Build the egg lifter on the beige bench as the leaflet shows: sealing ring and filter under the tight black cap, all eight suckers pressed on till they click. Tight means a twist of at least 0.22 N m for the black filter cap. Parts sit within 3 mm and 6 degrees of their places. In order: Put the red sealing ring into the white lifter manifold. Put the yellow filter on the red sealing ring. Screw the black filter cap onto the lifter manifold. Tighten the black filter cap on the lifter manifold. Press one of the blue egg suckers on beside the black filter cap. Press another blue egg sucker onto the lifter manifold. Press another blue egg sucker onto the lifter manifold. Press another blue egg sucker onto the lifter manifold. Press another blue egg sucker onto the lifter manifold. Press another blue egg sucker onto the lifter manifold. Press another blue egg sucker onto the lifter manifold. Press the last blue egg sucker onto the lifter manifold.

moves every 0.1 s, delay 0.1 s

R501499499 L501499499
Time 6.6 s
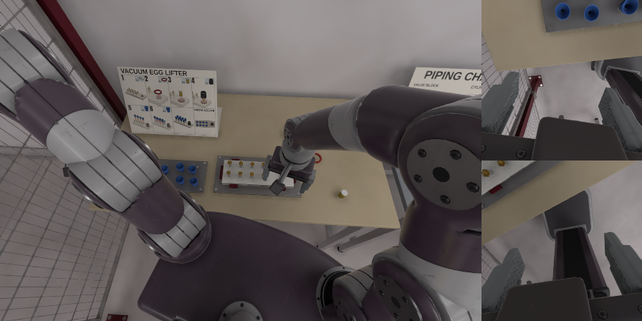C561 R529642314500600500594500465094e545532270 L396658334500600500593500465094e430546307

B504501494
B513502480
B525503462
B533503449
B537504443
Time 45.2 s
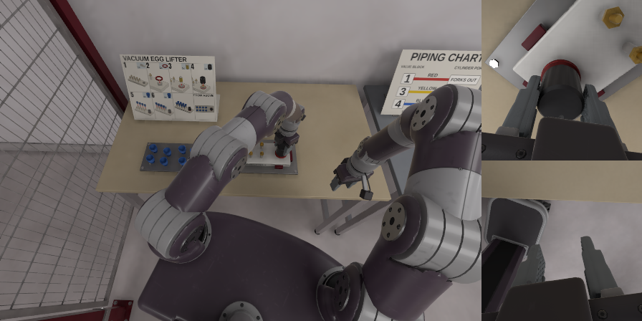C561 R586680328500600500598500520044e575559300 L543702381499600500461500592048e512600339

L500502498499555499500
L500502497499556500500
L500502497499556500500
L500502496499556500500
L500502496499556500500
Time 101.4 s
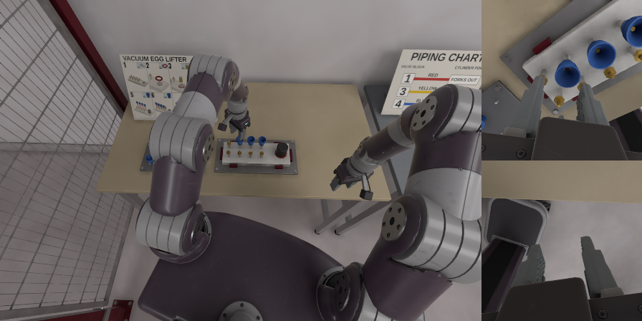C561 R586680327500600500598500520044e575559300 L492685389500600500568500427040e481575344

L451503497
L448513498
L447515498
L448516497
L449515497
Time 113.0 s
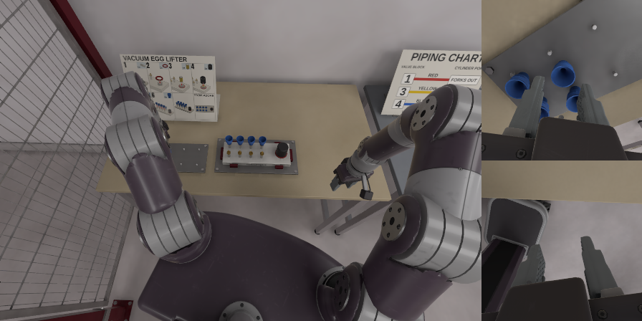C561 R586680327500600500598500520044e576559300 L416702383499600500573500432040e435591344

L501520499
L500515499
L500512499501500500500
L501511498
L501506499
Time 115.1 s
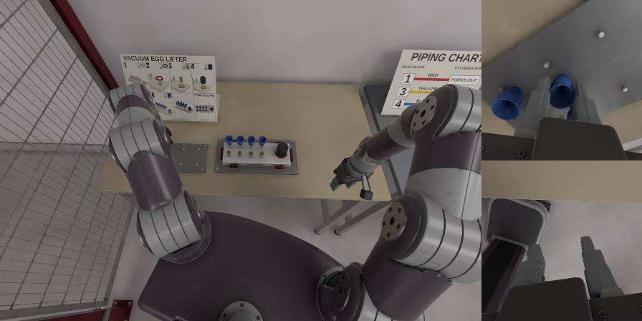C561 R586680327500600500598500520044e576559299 L416709383500600500573500432028e435596345

L526465497500501500500
L541469495
L551480495
L556489495499501500500
L557492495
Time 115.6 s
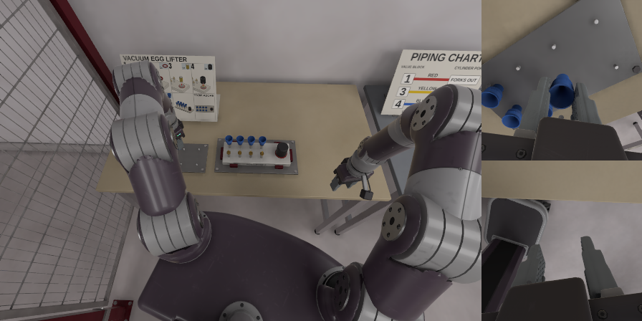C561 R586680327500600500598500520044e575559300 L434696382499600500573501431028e444582344

L558491495500501499500
L557491494500501499500
L557491494
L557492495500501499500
L557494495500502499500
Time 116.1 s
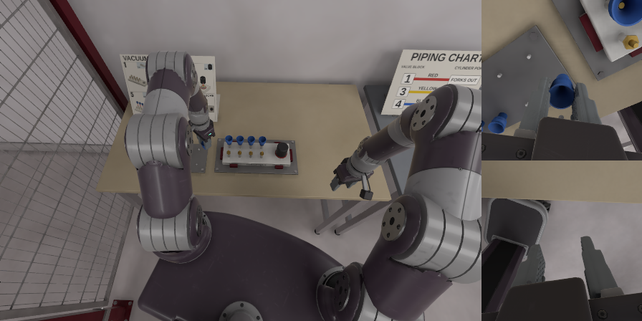C561 R586680327500600500598500520044e575559300 L467692380499600500571501430028e467575344

L558495495
L558495495499501499500
L557496495499501499500
L558497495500501499500
L558497495500501499500
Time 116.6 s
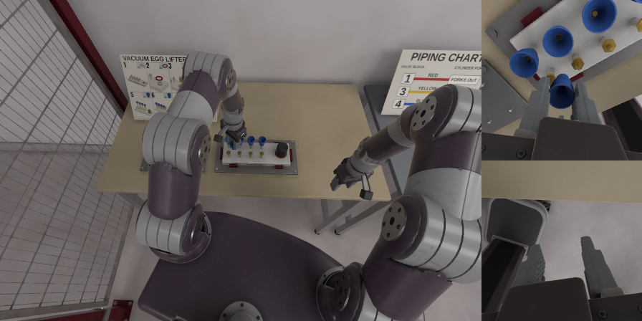C561 R586680327500600500598500520044e575559300 L494690378499600500570501428028e482574341

L554497495500501499500
L546497496500501499500
L536498497500501499500
L526499498
L515499498
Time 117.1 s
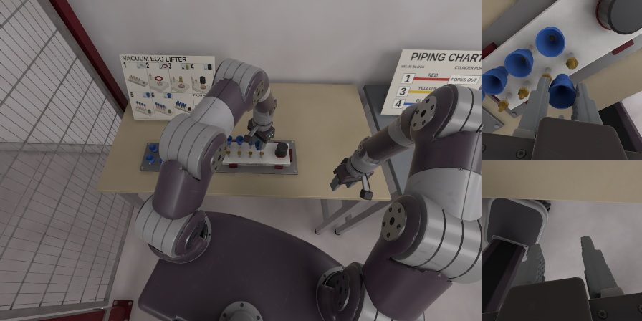C561 R586680327500600500598500520044e575559300 L518689377499600500569501427029e497577338

L506499499500500499497
L501499499
hold
L499499499500500500505
hold
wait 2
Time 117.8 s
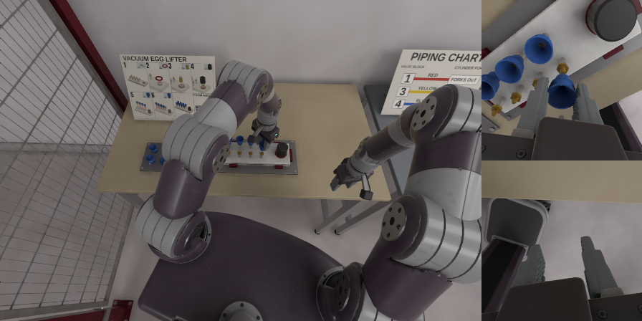C561 R586680327500600500598500520044e575559300 L521689377500600499569500427031e499578338

hold
L499500499
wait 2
L499499499
hold
L499499499501500500490
L500503499
L500508500
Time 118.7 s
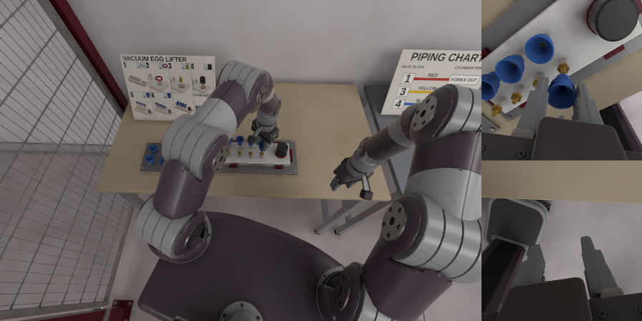C561 R586680327500600500598500520044e575559300 L521689377500600500569500427030e500578338

L500510500
L500510499
L500509499
L499509499
L499509499
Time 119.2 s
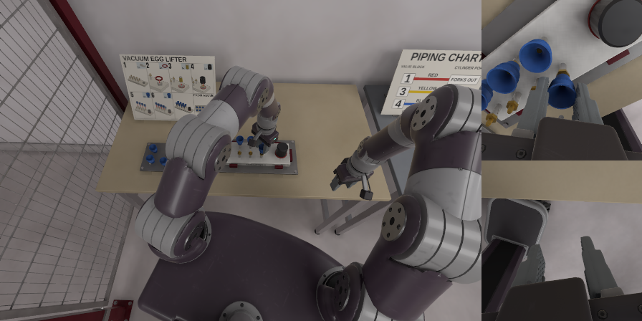C561 R586680327500600500598500520044e575559300 L521695377499600500569500427030e500583339

L499510499
L499510500
L499510500
L499510499
hold
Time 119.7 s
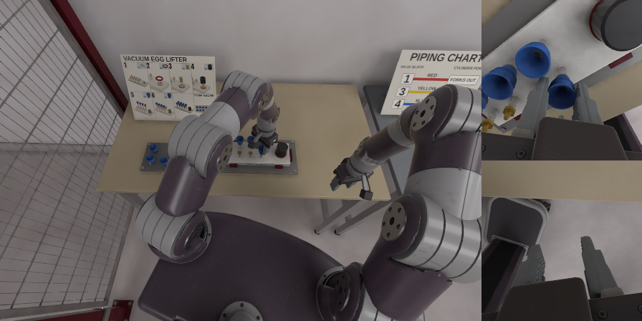C560 R586680328500600500598500520044e575559301 L522697378500600501569501427030e501586341

hold
L498504500
L498499500
L498498500
hold
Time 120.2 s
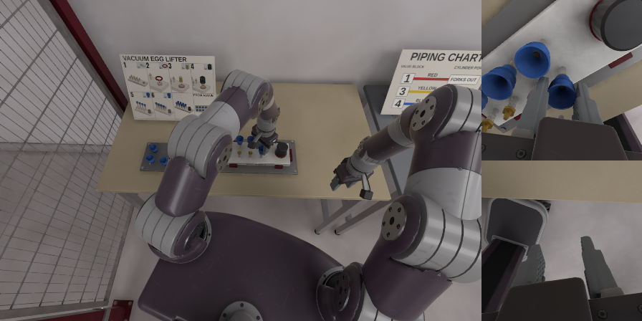C561 R586681328500600500598500520044e575559300 L521697377499600500569501427030e500585340

hold
L499497500
hold
hold
L499499499
hold
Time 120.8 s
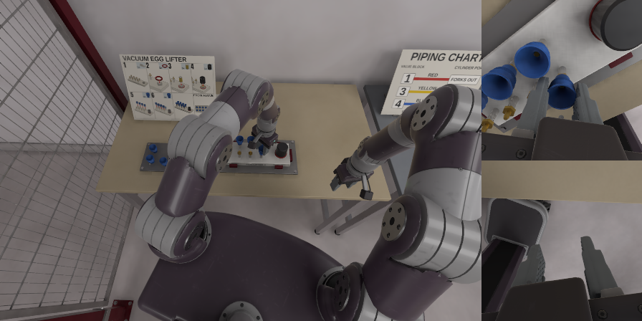C561 R586680327500600500598500520044e575559300 L521697377499600500569501427030e501585339

hold
hold
L499499499500500500500
hold
hold
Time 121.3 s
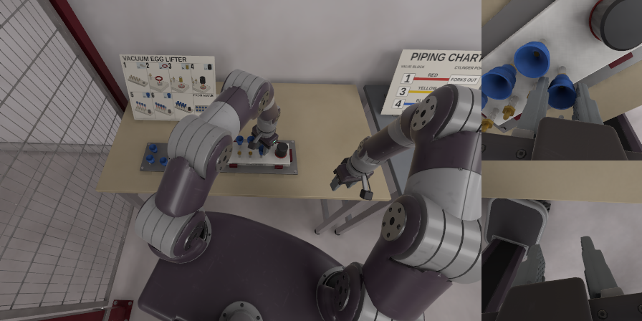C561 R586680327500600500598500520044e575559300 L521697377499600501569502427030e501585339

hold
L499499500500500500510
hold
hold
hold
L500496499499500499500
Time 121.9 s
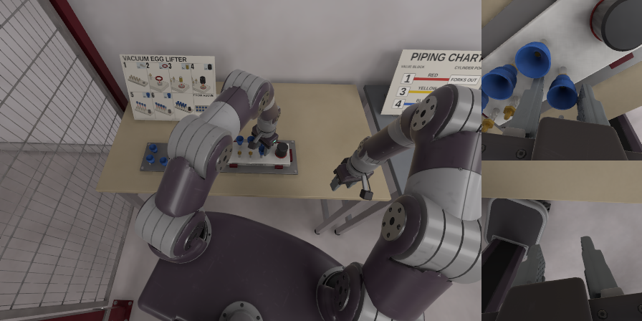C561 R586680327500600500598500520044e575559300 L521697377499600501569502427040e501585339

L499486499
L496474499499500500500
L484467498
L469468498
L455483497
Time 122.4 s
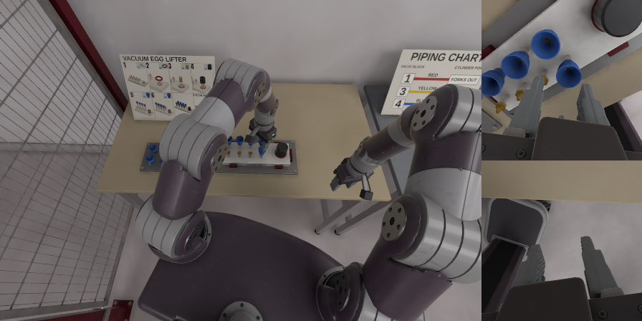C561 R586680327500600500598500520044e575559300 L515685377500600500569500427040e495573337

L447500497
L444509497
L443509498
L443509497
L443509496
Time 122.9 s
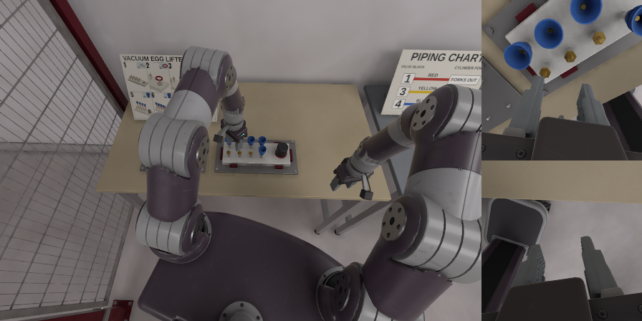C561 R586680327500600500598500520044e575559299 L486688376500600500569500427040e479571340

L444509496
L444509496
L444510496
L444510496
L444509497
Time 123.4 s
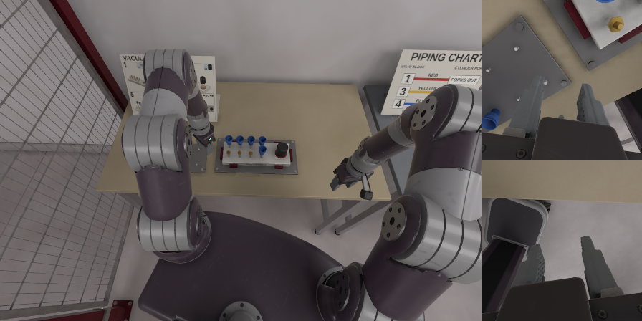C561 R586680327500600500598500520044e575559300 L457693374500600500569500427040e460574342

L444509497
L443509497
L444509496
L444509497
L446509497501500500500
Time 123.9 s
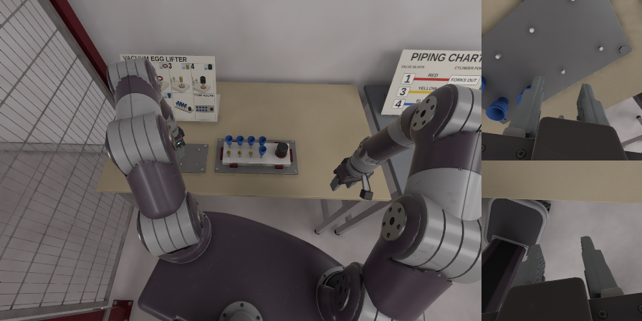C561 R586680327500600500598500520044e575559300 L427698373500600500569500427040e440580341

L457507497
L469505498
L484502498
L495500498
hold
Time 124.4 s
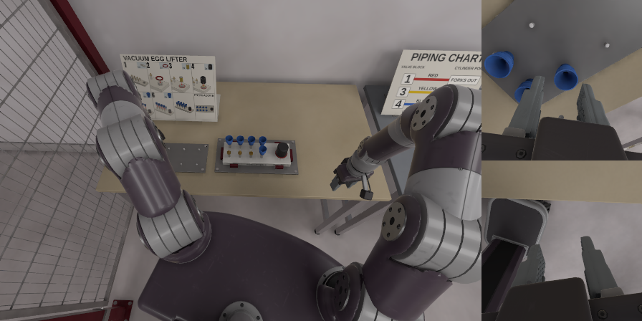C561 R586680327500600500598500520044e576559300 L414701372500600500568500427040e432585339

L500499499500500501500
hold
hold
hold
hold
L502498499
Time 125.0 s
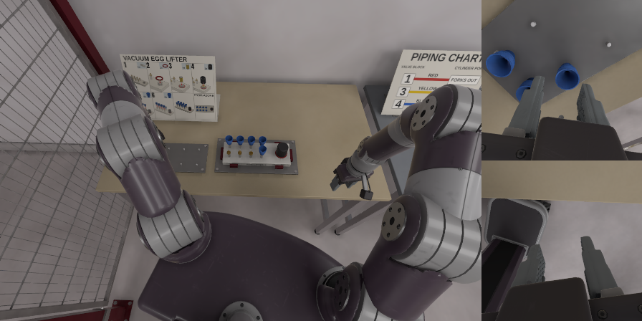C561 R586680327500600500598500520044e576559300 L413701372500600500568500427040e432585339

hold
hold
hold
L501509496
L502519493
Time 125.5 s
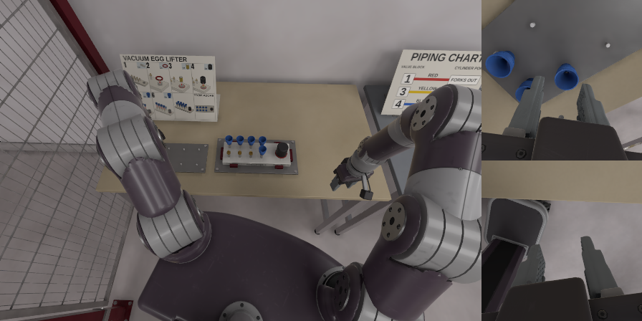C561 R586680327500600500598500520044e576559300 L414701373500600500568500427040e432586340

L502520493
L501515497
L501513498
L501511498
L501507499
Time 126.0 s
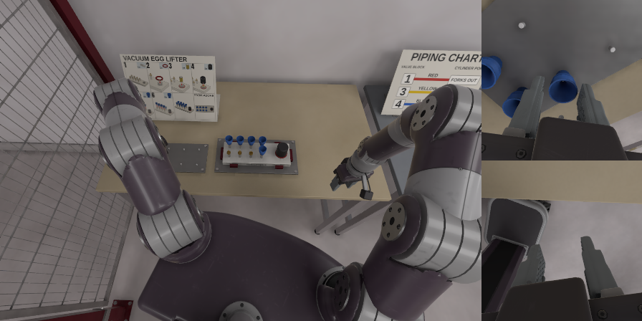C561 R586680327500600500598500520044e576559300 L414710371500600500568500427040e431592341

hold
hold
hold
L500498499500500500487
hold
hold
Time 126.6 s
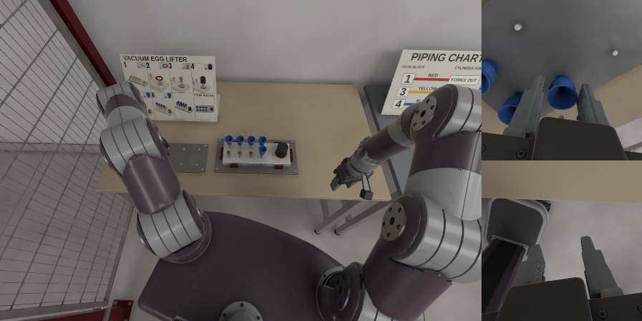C561 R586680327500600500598500520044e576559300 L414712371500600500568500427031e431594341

hold
L501497498
L501488498500500500494
L504478499
L515469500
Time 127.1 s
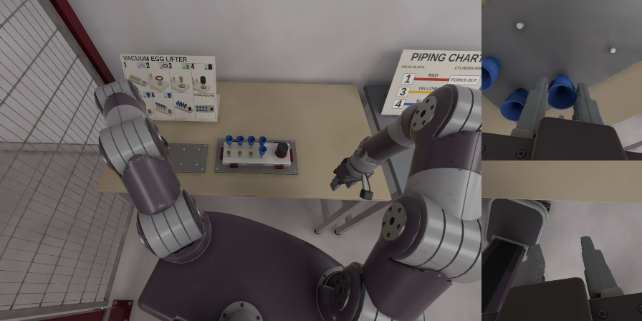C561 R586680327500600500598500520044e576559300 L415707371500600500569500427031e432590340

L529466501
L541475502
L549486502
L552491502
L552492502
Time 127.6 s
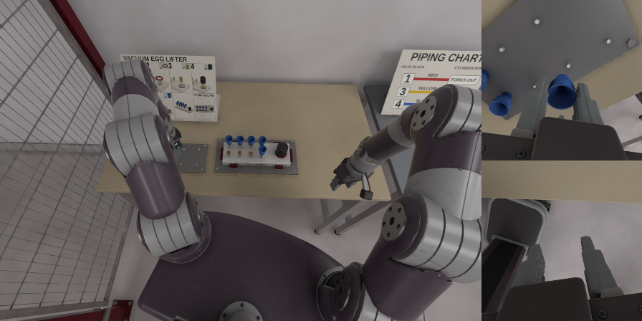C561 R586680328500600500598500520044e575559300 L436696373499600500568501427031e446578341

L553493501
L553493501
L553493502
L553492502
L553493502
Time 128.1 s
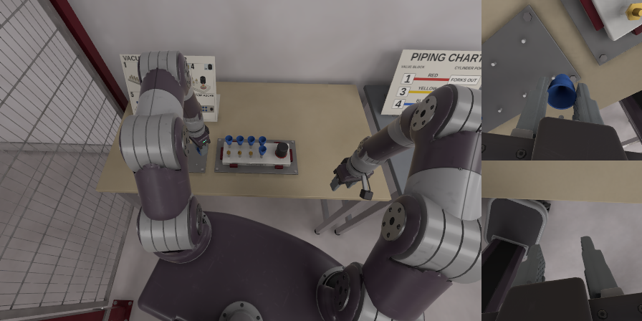C561 R586680327500600500598500520044e575559300 L460693374499600500568501427031e461574342

L553493502
L553494503
L553495502500500500500
L553495502
L552495502
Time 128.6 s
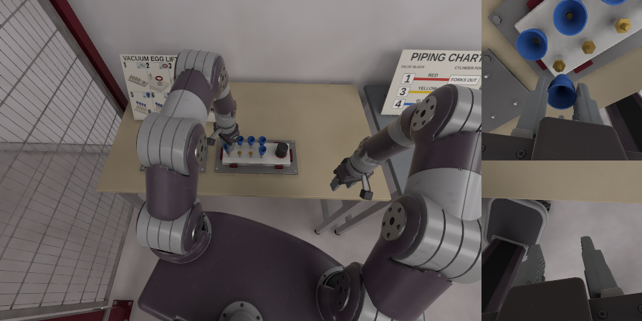C561 R586680327500600500598500520044e575559300 L488690376498600500568501427031e479573341

L545496502
L537497502
L528498501
L518499500
L509498500
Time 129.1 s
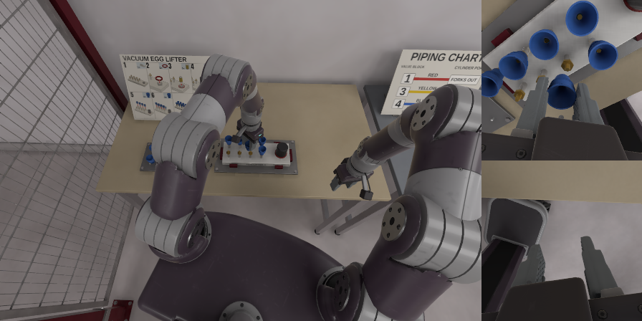C561 R586680327500600500598500520044e575559300 L508689377499600500569501427031e493576339

hold
L500499499
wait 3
L499500499
hold
hold
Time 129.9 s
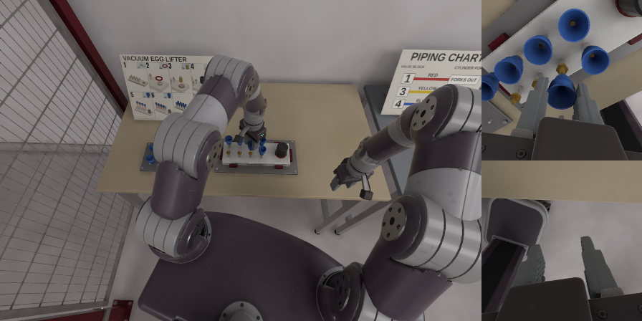C561 R586680327500600500598500520044e575559300 L509689377499600500569500427031e493576339

L499499499
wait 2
L499504499500500500490
L499508499
L500510499
L500509500
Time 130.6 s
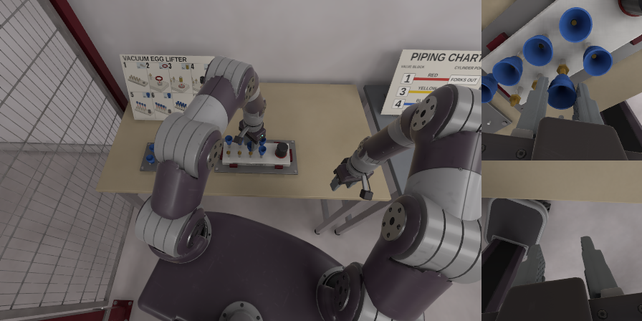C561 R586680327500600500598500520044e575559300 L509692377499600500569500427031e493578340

L499509499
L499509499
L500509499
L499510499
L499510500
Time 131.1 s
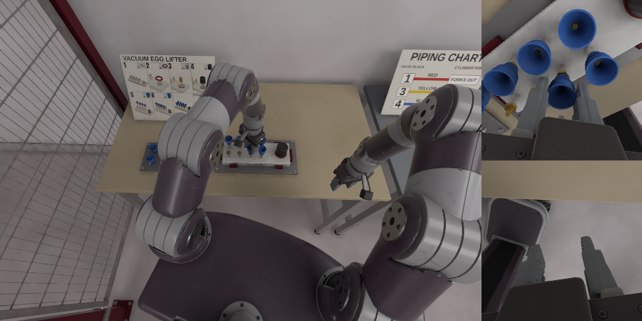C561 R586680327500600500598500520044e575559300 L509697377499600499569500427031e494582342

L499510499
L499510499
hold
hold
L498503500
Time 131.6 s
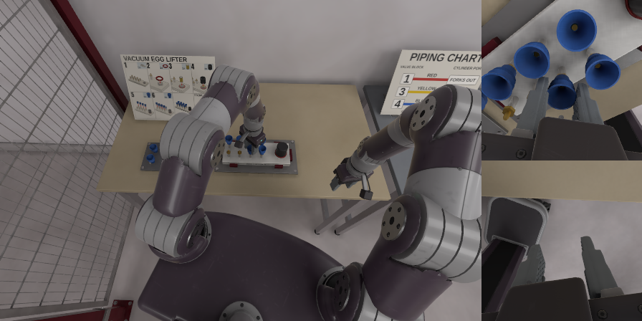C561 R586680328500600500598500520044e575559301 L510698378499600500568500427031e494583343

L498498500
L498497500
hold
L499497500
hold
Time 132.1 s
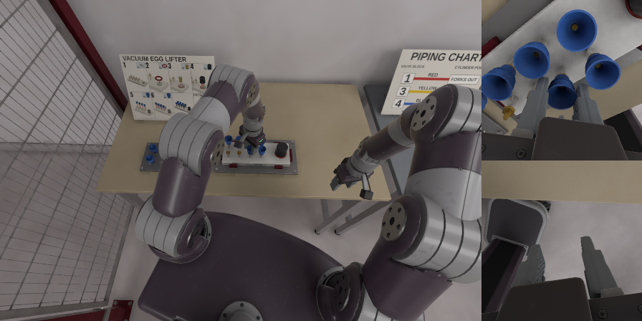C561 R586680327500600500598500520044e575559299 L509697377499600499568500427031e493582341

hold
hold
L499499499
hold
hold
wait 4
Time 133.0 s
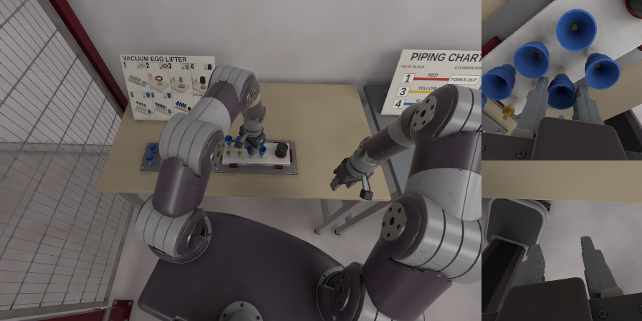C561 R586680327500600500598500520044e575559300 L509697377499600500568501427031e494582341

hold
L499499499500500500510
L499499499500500500509
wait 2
L500497499
L500486500
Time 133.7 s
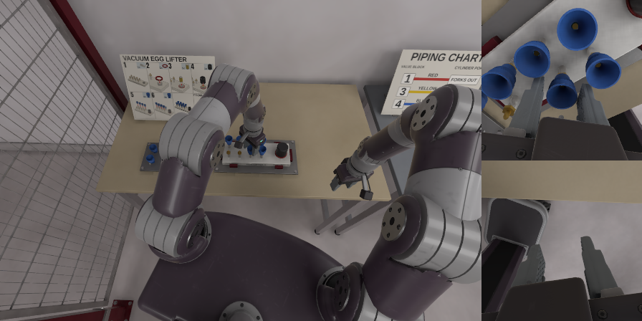C561 R586680327500600500598500520044e575559300 L509697377499600500568501427040e494582341

L497475501500500499500
L486467501
L474467501
L461481503
L452498504
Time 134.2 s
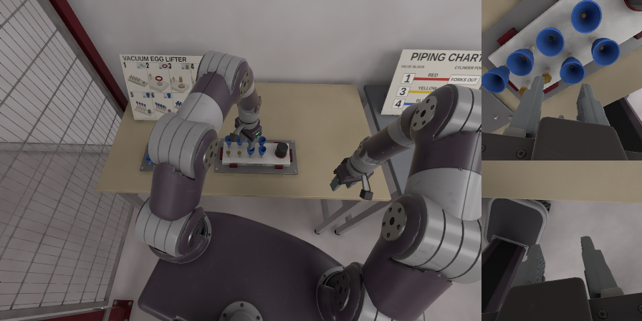C561 R586680327500600500598500520044e575559300 L502684378500600500568500427040e486570339

L448507505
L447509504
L447509504
L448508504
L448508504
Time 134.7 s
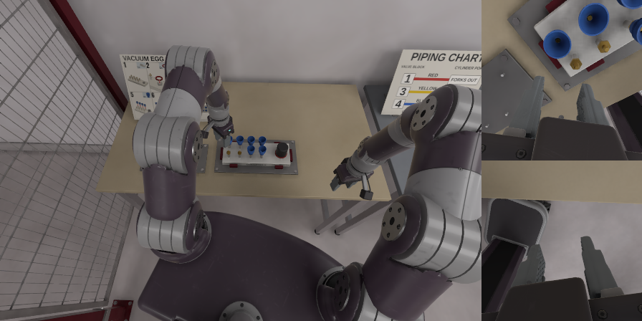C561 R586680327500600500598500520044e575559299 L475688381500600500568499427040e469572342

L448508504
L448509504
L447509504
L448509504
L448508504
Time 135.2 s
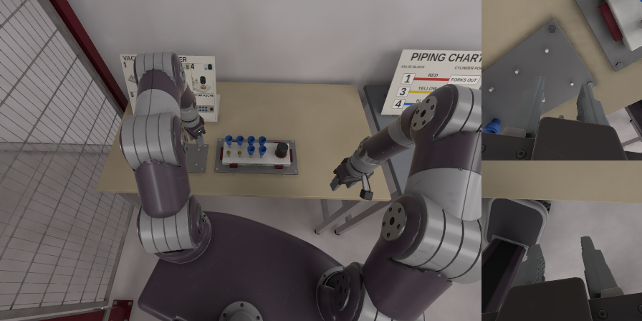C561 R586680327500600500598500520044e575559300 L447692383500600499568499427040e452578345

L448508504
L448509504
L448509505
L448508505
L449508504
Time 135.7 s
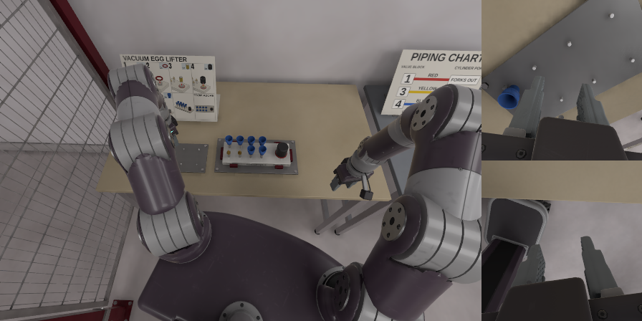C561 R586680327500600500598500520044e576559300 L420697386500600499568499427040e436588344

L451508504
L459507503
L472504501
L485502500
hold
